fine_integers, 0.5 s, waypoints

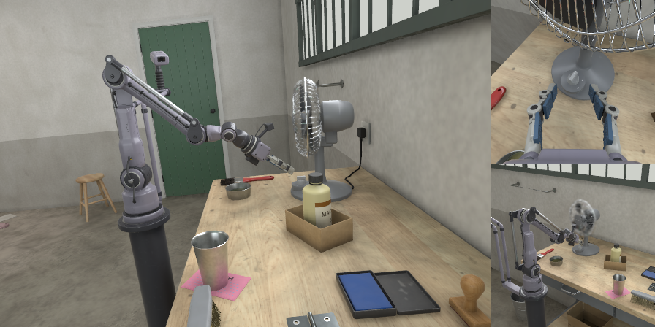R 486 61 1006, 73 26 -63, 34 -94 -1, 59. Camera 377 -974 1297, -2 97 -25, 100 0 -9
48643,6071,100617,-26700,-4593,-12641,5912

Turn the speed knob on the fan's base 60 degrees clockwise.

53745,7965,96101,-26690,-4578,-12615,5912
